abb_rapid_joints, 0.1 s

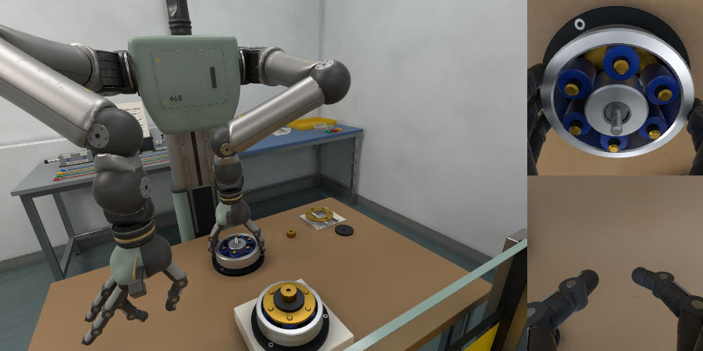R joints 102 27 -127 91 -58 9 -118, 563 -186 116, 0 0 -100, 4 -100 0, 29, tips 0 -24 145, 23 100 131, 0 23 146, -23 102 129. L joints 83 11 -116 112 -67 -17 74, 352 22 41, 1 0 -100, 44 90 0, 121, tips 0 72 144, 23 -63 147, 0 -67 147, -23 -63 147. Torso joints 855. Base. Camera 981 -124 494, -87 33 -36, 38 92 -6
T_ROB_R: MoveAbsJ [101.7,26.8,-126.6,91.1,-58.2,9.5,-118.4], vmax, fine, tool0;
T_ROB_R: g_MoveTo 29.1;
T_ROB_R: Set_thumb [0.0,-24.1,144.8];
T_ROB_R: Set_index [23.0,100.2,131.4];
T_ROB_R: Set_middle [0.0,22.7,146.3];
T_ROB_R: Set_ring [-23.0,102.2,129.2];
T_ROB_L: MoveAbsJ [83.1,10.9,-116.0,112.4,-66.8,-17.0,73.5], vmax, fine, tool0;
T_ROB_L: g_MoveTo 120.9;
T_ROB_L: Set_thumb [0.0,72.0,144.5];
T_ROB_L: Set_index [23.0,-63.0,147.0];
T_ROB_L: Set_middle [0.0,-66.6,146.6];
T_ROB_L: Set_ring [-23.0,-62.6,147.2];
Set_torso [855.3];
Set_base [0.0,0.0,0.0];

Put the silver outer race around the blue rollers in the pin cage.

T_ROB_R: g_MoveTo 29.3;
T_ROB_R: Set_thumb [0.0,-23.6,144.8];
T_ROB_R: Set_index [23.0,102.5,129.2];
T_ROB_R: Set_middle [0.0,22.5,146.3];
T_ROB_R: Set_ring [-23.0,101.7,129.6];
T_ROB_L: MoveAbsJ [82.7,10.9,-116.2,112.1,-66.5,-17.4,73.2], vmax, fine, tool0;
T_ROB_L: g_MoveTo 120.5;
T_ROB_L: Set_thumb [0.0,72.1,144.9];
T_ROB_L: Set_index [23.0,-63.3,147.6];
T_ROB_L: Set_middle [0.0,-67.0,147.1];
T_ROB_L: Set_ring [-23.0,-62.9,147.7];
Set_base [-0.1,0.1,0.0];
